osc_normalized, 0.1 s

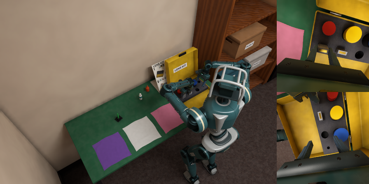R 434 -205 144, 1 25 -97, 100 -1 0, 70. L 440 -32 86, 20 2 -98, 2 -100 -2, 35. Base. Camera -547 932 1764, 57 -29 -77, -52 -85 -7

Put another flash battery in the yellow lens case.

[0.000, 0.000, 0.000, 0.000, 0.000, 0.000, -0.27, 0.000, 0.000, -0.034, 0.000, 0.000, 0.000, 0.99, 0.000, 0.000, 0.000]
